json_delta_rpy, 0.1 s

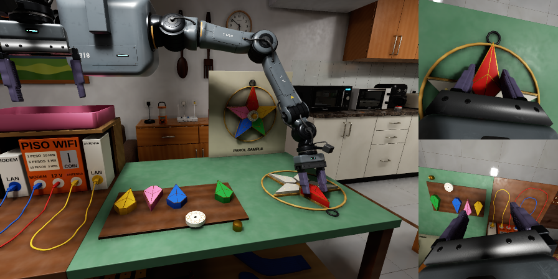R 458 36 377, 2 6 -100, 42 -91 -4, 94. L 278 739 37, 45 8 -89, 12 -99 -3, 57. Base. Camera 885 326 396, -96 6 -27, 6 100 0

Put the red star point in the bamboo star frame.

{"left": {"grip": 0.76}}
